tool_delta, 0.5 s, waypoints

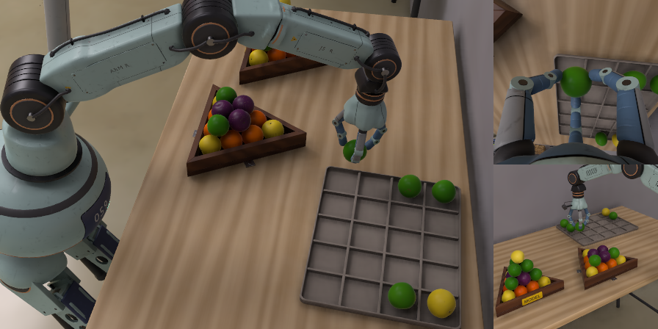R 246 1009 1087, -7 100 4, 78 8 -62, 47, tips 0 -31 146, 28 16 146, -27 16 146. Base. Camera 1113, 0 70 71, 100 0 0

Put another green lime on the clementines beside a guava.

R481312469534492456486t500508498i490495497m512494496 B500500500
